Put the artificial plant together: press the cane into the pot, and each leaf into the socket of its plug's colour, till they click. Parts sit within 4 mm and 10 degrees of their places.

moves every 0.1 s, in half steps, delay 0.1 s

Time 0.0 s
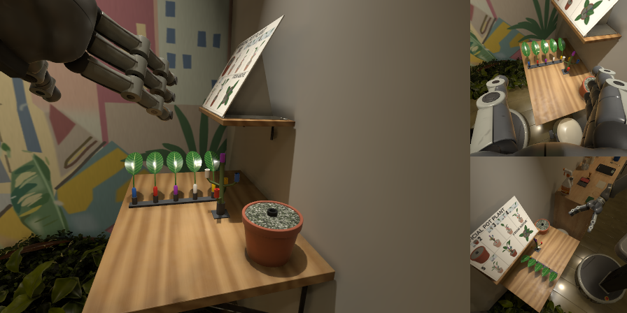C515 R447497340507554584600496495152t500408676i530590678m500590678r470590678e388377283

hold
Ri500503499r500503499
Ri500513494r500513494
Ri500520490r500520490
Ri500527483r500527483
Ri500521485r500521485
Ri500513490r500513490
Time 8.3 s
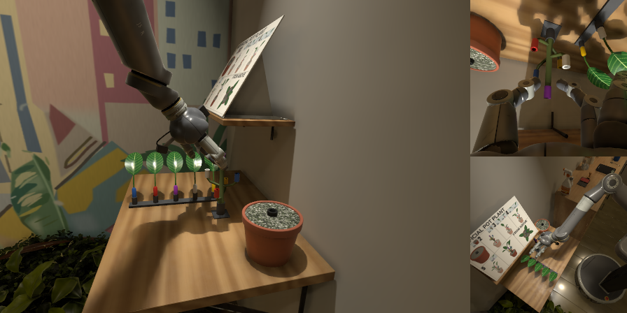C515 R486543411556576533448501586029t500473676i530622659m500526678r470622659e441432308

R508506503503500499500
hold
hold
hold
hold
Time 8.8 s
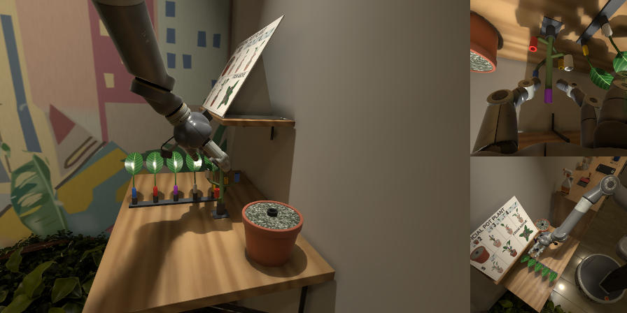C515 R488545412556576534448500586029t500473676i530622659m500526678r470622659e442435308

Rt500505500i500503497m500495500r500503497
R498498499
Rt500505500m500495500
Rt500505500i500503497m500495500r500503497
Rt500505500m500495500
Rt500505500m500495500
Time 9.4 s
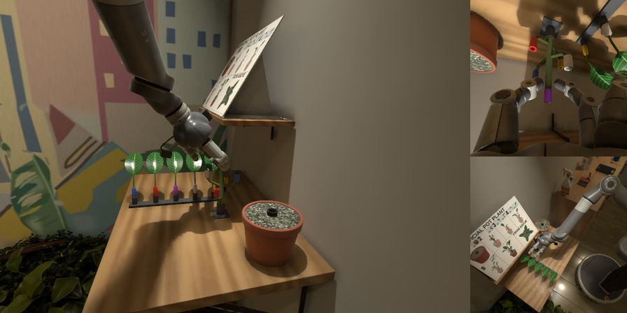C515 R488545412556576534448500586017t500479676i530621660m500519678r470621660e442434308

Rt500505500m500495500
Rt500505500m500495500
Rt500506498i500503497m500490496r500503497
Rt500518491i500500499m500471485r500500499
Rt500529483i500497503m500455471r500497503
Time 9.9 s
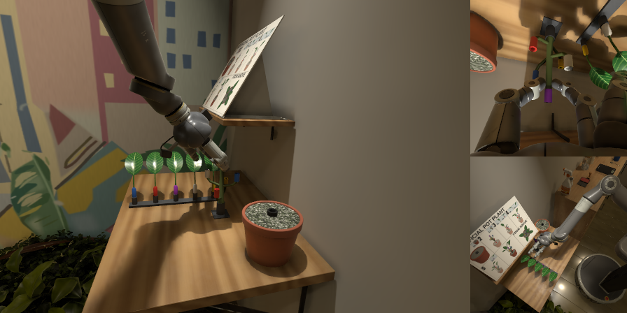C515 R488545412556576534448500586007t500484676i530619662m500514678r470619662e442434308

Rt500532481i500494504m500452467r500494504
R500496500t500532482i500494504m500451467r500494504
R500482500i500493505r500493505
R501468498i500492505r500492505e495482490
R501458498i500492505r500492505
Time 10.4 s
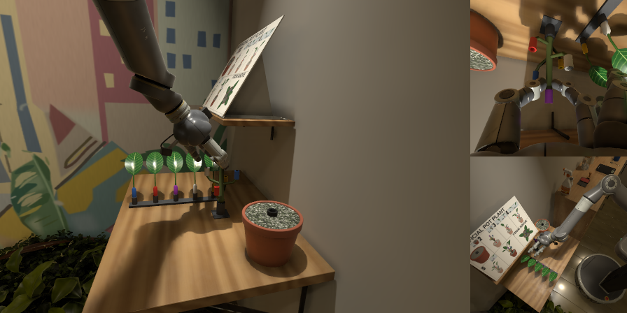C515 R488541412556575534448500586006t500485675i530609669m500514678r470609669e441432307

R498456496i500493504r500493504
R487454487497494501500i500493504r500493504
R477454469493488503500
R476458442491478506500
R478462424490470508500i500497501r500497501e476448415
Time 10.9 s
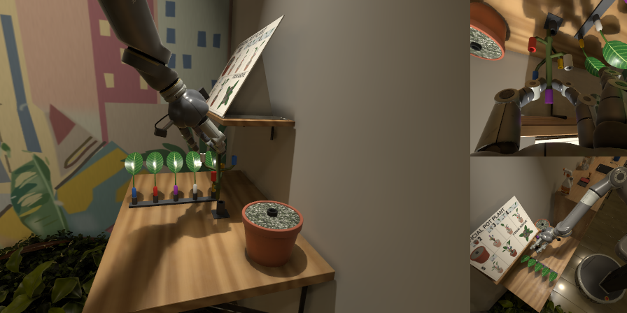C515 R484529405551578536440502580006t500485675i530600674m500514678r470600674e437420298

R494468420491468506500e477458411
R513470428495468508500i500498501r500498501e477470418
R527476439497472508500i500497501r500497501e483486427
R536480452500474504500e495508435
R540482457500476504500e505528434
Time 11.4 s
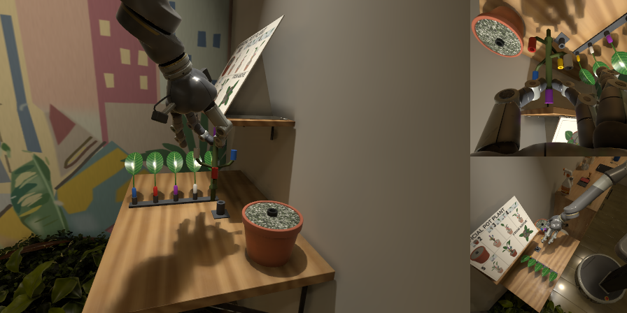C515 R487522386536582544420502560005t500485675i530595676m500514678r470595676e432414277

R544482462502476504500e515558422
R547484464504476505500e525590414
R550484463505474503500e525606421
R556486465506472502500e521614435
R562488466507470500500e521618456
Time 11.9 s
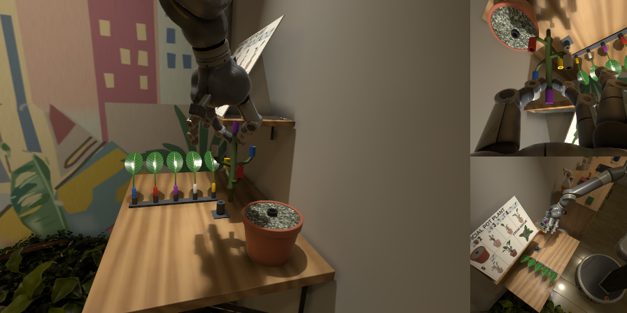C515 R498517377522582553409498542005t500485675i530595676m500514678r470595676e436431260

R566492469507468500500e518612476
R566494469508466498500
R560500474509468497500
R552502482509476497500
R541506488507484497500
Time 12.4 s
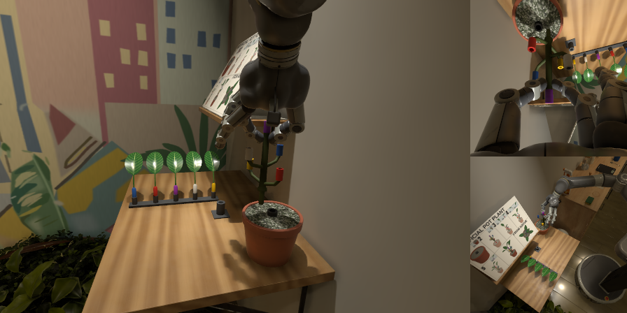C515 R515516369505577563401496513005t500485675i530595676m500514678r470595676e441456255

R529506492504492498500
R516506498501496498500
R506502499
hold
hold
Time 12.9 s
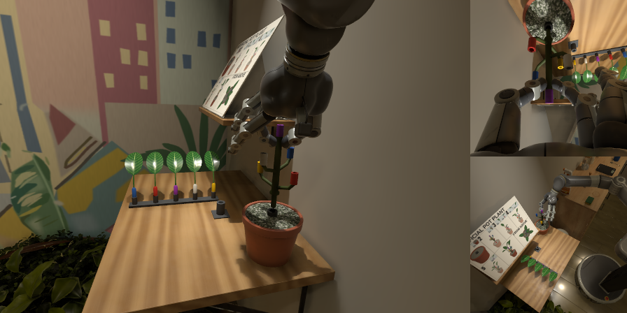C515 R521517368502575566400497506005t500485675i530595676m500514678r470595676e443461260

hold
hold
R500502500
R500504500
R502506501
R502508501501500503500
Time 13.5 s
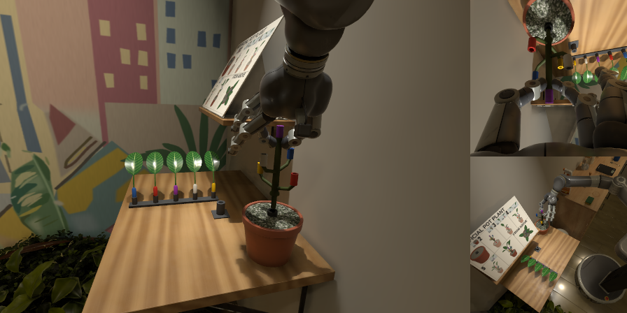C515 R521518368502576566400497506005t500485675i530595676m500514678r470595676e443461260

R500510500
R500510500
R500510500
R500510500
R500510500
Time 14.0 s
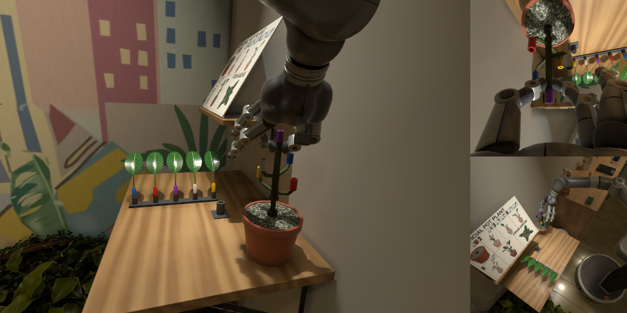C515 R521520368501575566400496506005t500485675i530595676m500514678r470595676e443462261

R500510500
R500510500
R500510500
R500512500
R500512500
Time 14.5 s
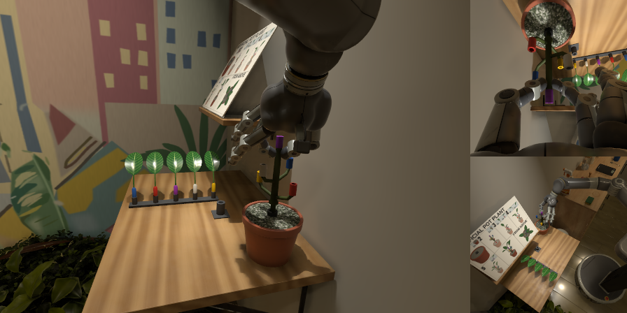C515 R521524368501575566400496506005t500485675i530595676m500514678r470595676e444464261

R500510500e499514497
R498510499
R498510499
R500510500
R500510500
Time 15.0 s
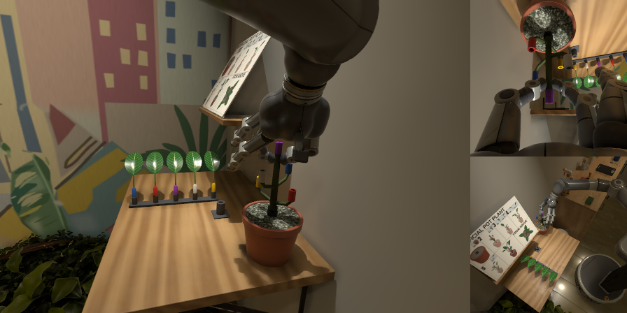C515 R521527368501575566400496506005t500485675i530595676m500514678r470595676e444467261

R500510500
R500510500
R500514500t500531483m500451466
R500518500
R500524500
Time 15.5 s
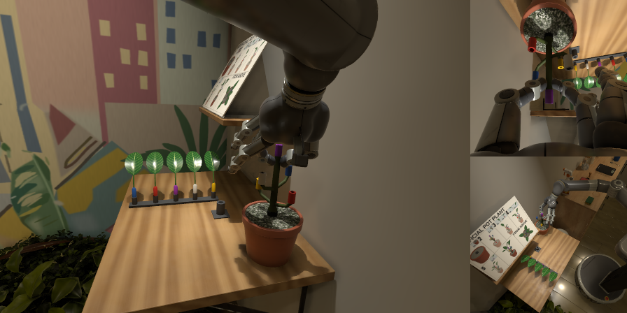C515 R521528368501575566400496506005t500485675i530595676m500514677r470595676e444467261

R500528500
R500532500t500531482m500452467
R500534500
R500540500
R500502500499500502500
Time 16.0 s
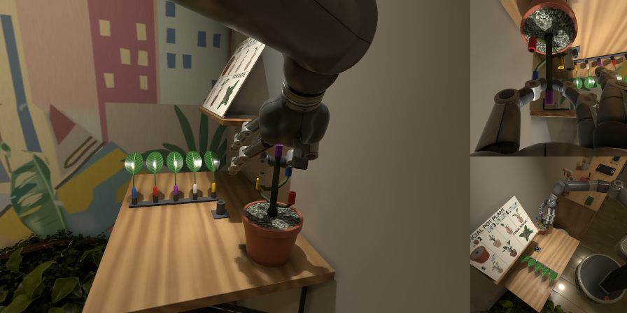C515 R521528368502574567400497506005t500486674i530595676m500514677r470595676e444468261

hold
hold
hold
R500504500498500499500
hold
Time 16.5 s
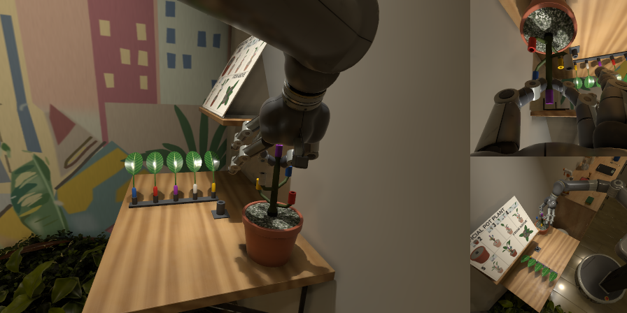C515 R521528368501575566400496506005t500486674i530595676m500514677r470595676e444467261

Rt500518492m500470486
R500502500t500502499m500497499
R500500500502500501500t500499500m500501500
Rt500498500m500502500
R496500495t500497500m500502500
R489496481498500499500t500495500i500507497m500504500r500507497
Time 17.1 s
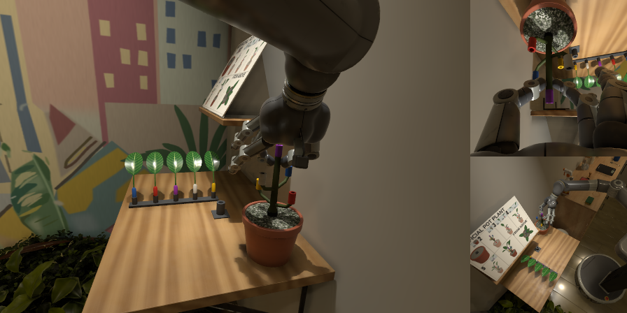C515 R521528368501574567400496506011t500483675i530595676m500517678r470595676e443467260

R472490470495502497500t500494500i500518490m500504500r500518490
R446486470491504496500t500494500i500520489r500520489
R424492489486508496500t500497501i500518488m500502500r500518488e474452448
R411504516482510495500i500512490r500512490e482444472
R406518535481510497500i500505496r500505496e492442497
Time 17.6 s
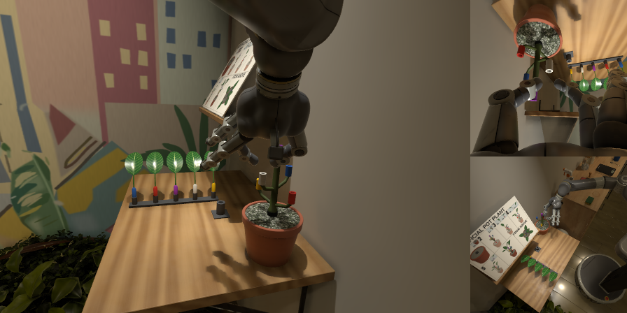C515 R507526363507580560401500511022t500476676i530617663m500521678r470617663e438457248

R411528545484510499500i500509492r500509492e503448521
R415534550486510500500i500508493r500508493e508458532
R417540551487510501500i500505496r500505496
R419542552492508502500
R420542550492508502500e516484549
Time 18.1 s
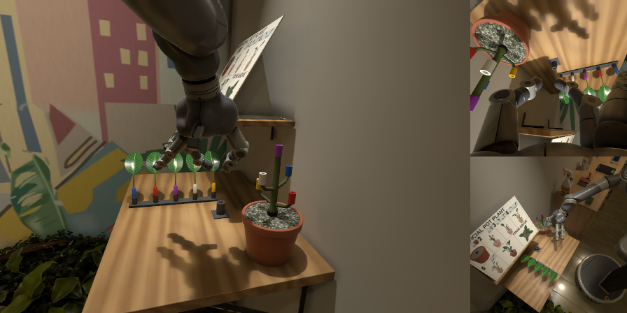C515 R486534374513587548402504520023t500476676i530624657m500522678r470625657e439447254

R419544548493508503500
R417544547496508502500
R417542544496506502500e516504553
R417540544496506502500e516514556
R415542543496506502500e517520559
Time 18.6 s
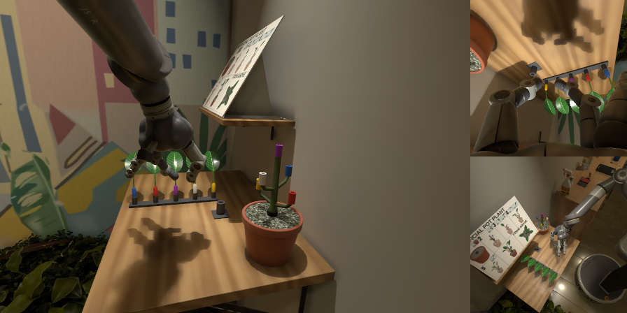C515 R460548389515590542404503528023t500476676i530625657m500522678r470625657e444446272

R412540543498506503500e516524560
R412538541e513528561
R412536541499504502500e512532558
R413536542501504503500
R414538544501504503500
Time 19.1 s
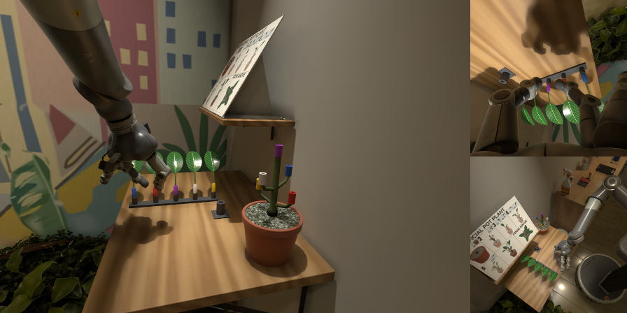C515 R439557399515591540405502532023t500476676i530625657m500522678r470625657e447452285

R421538549
R436538554e499546575
R455538552500500500500
R479532544
R497524534
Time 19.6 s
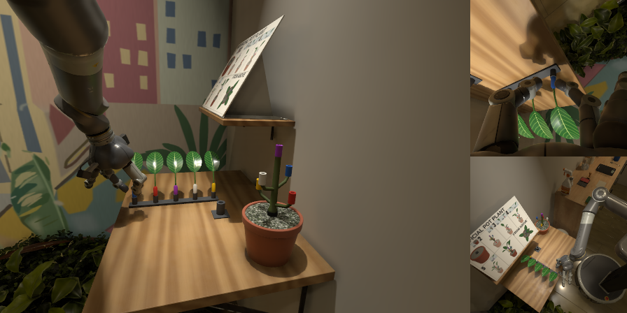C515 R419569414515591539406501534023t500476676i530625657m500522678r470625657e447464308

R504516524502500501500
R505510515
hold
hold
hold
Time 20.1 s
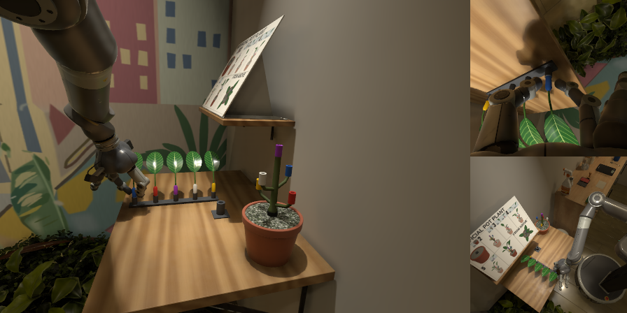C515 R420573419515591540406500534023t500476676i530625657m500522678r470625657e447467311

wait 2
R500498500t500505500m500495500
R500496500
Rt500505500m500495500
Rt500505500m500495500
Rt500505500m500495500
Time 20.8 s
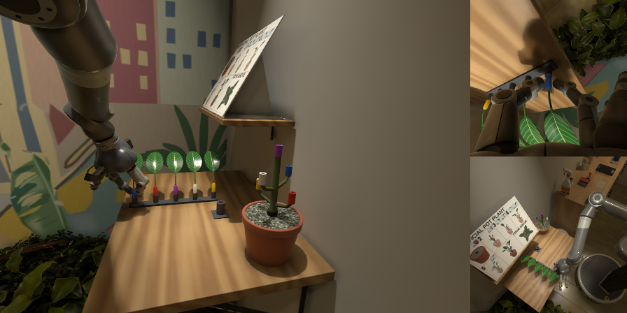C515 R420572419515591540406500534013t500481676i530625657m500517678r470625657e447466311

Rt500505500m500495500
Rt500512495i500497503m500482492r500496503
Rt500524488i500493506m500464479r500493506
Rt500533480i500493506m500452465r500493506
Ri500492506m500453467r500492506
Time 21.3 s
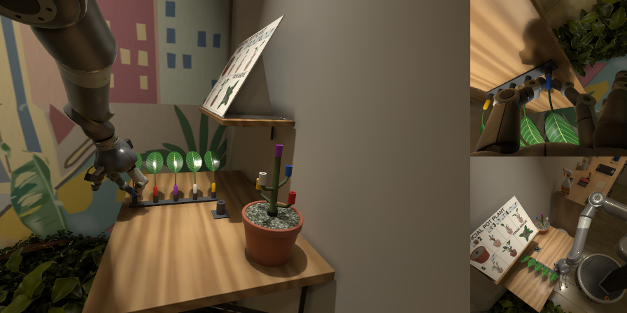C515 R420572419515591540406500534006t500484675i530621661m500514678r470620661e447466311

R501496498t500532482i500492506m500451467r500492506
R500486500i500492506r500492506
R500472500i500492505r500492505
R502460497i500492505r500492505e501476491
R509454494499500497500i500492505r500492505e501470487
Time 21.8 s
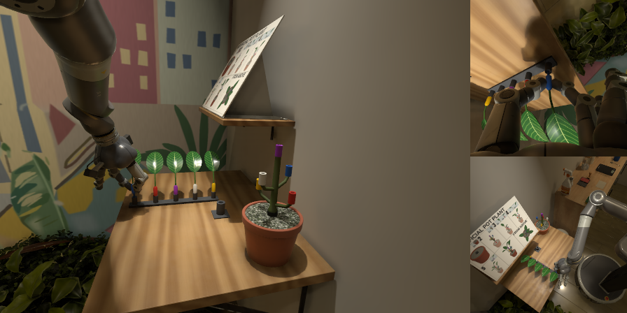C515 R420568419515591540406500534005t500485675i530608670m500514678r470608670e447464311

R529446481499498497500i500492504r500492505e503460466
R549440468502494497500
R567440455503492495500
R574444448502492494500i500495502r500499500e498454418
R577450447502492494500
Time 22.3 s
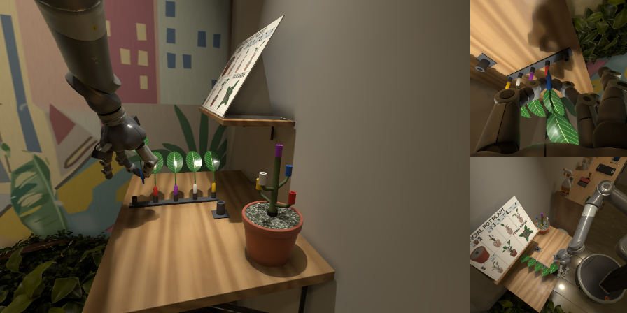C515 R432552411516589542405504530005t500485675i530599674m500514678r470599675e448452298

R578454446502492494500
R579454444500492493500m500451466r500498501e485462424
R579454444500494493500
R578454446502494494500
R579456444500494493500e479474434
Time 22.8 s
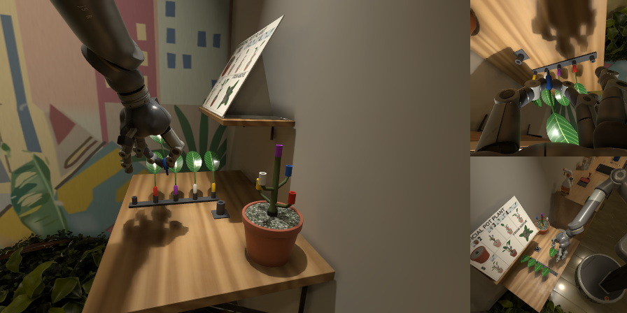C515 R454539396519588544403510523005t500485675i530595676m500514677r470597676e444441276

R579454444500496493500
R581454445500496496500
R580454450500498496500e479484455
R583452453e483492463
R587452458500504500500e489498474
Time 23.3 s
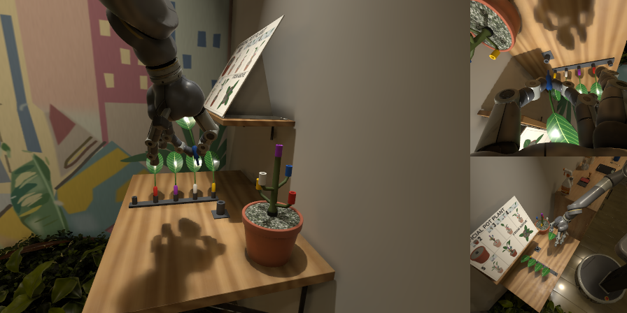C515 R479525380522586545403515519005t500485675i530595676m500514677r470597676e437435258

R589452465501506503500e495504485
R593458474502508508500e505510503
R598462485501512513500e513514520
R602472497502516516500e523524541
R603484507504518517500e530532557
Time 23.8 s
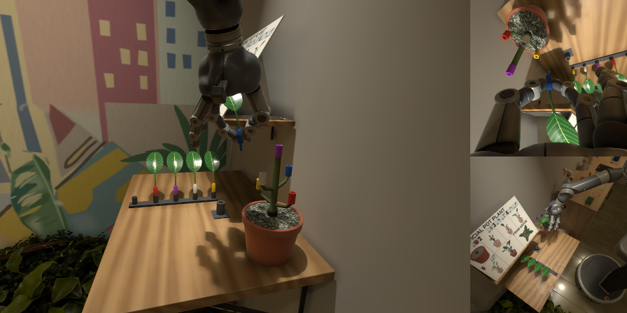C515 R502514374518588545404507527005t500485675i530595676m500514677r470597676e438437258

R599502509504516517500e532538568
R589518510502514516500e529540573
R570526510501510510500e521536564
R549528505501506503500e513530542
R531524501500504500500e506522523
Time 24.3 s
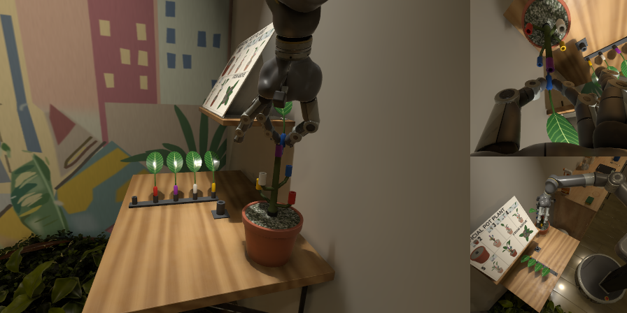C515 R525517377510589545408492538005t500485675i530595676m500514677r470597676e446447277

R518518498e504516512
R511510498
hold
hold
hold
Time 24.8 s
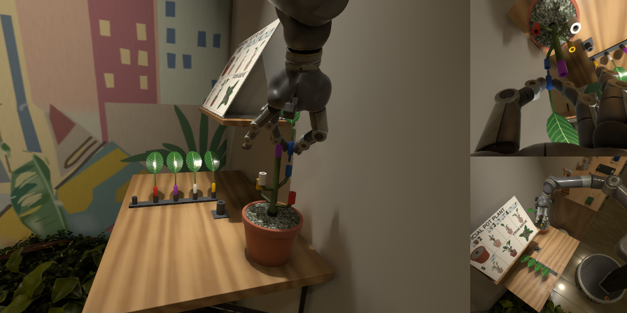C515 R529521376511589545408492539005t500485675i530595676m500514677r470597676e447451281

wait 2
R500502500
R500504500
R502506501498500499500
R502508501
R499508502
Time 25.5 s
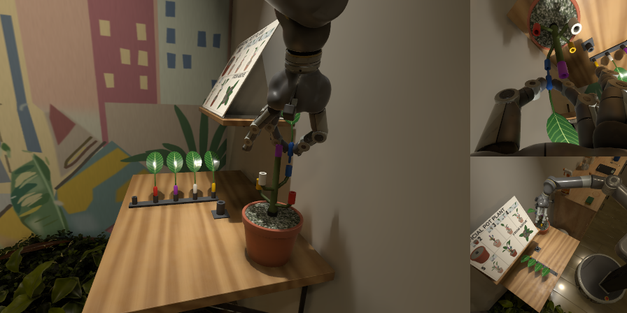C515 R529522376512589544408492539005t500485675i530595676m500514677r470597676e447451281

R500510500
R500510500
R500510500
R500510500
R500510500
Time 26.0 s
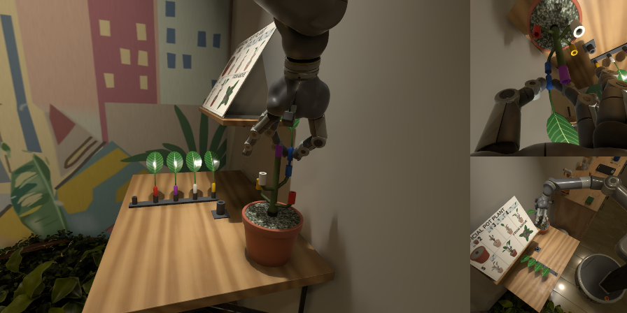C515 R529524377512589544408493539005t500485675i530595676m500514677r470597676e447453281

R500510500
R500510500
R500510500
R500512500
R498512499
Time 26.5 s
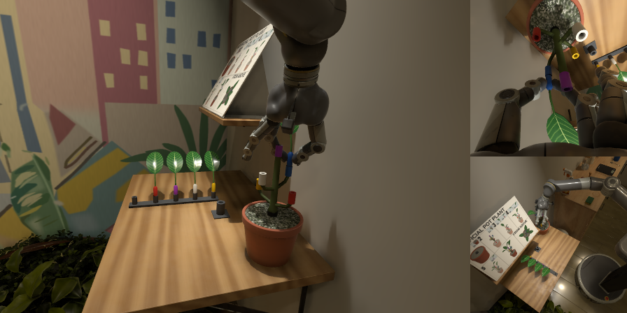C515 R529527377512589544408493539005t500485675i530595676m500514677r470597676e447454281

R498516499
R498520499
R498524499
R498530499
R498532499
